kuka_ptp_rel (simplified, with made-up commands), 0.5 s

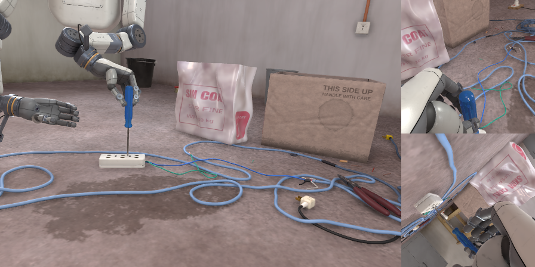R joints 26 20 -80 31 -4 66 -73, 391 -26 122, 74 67 3, -64 72 -28, 50, tips 15 14 124, 21 79 125, 4 79 125, -12 80 122, -27 82 109. L joints 23 -2 -43 69 -32 -113 155, 434 156 192, 45 29 -85, 40 -91 -10, 12, tips 15 -33 124, 19 -60 126, 3 -60 124, -13 -52 122, -28 -55 109. Torso joints 15. Camera 1246 157 329, -93 25 -26, 24 97 7

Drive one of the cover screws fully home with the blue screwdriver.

R: GRIP(49.9)
L: PTP_REL {A1 -0.14, A2 0.38, A3 0.01, A4 1.52, A5 -0.12, A6 -0.94, A7 -0.74}
L: GRIP(0.5)
L: SET_thumb({thumb_x -1.6, thumb_y 0.7, thumb_z -0.1})
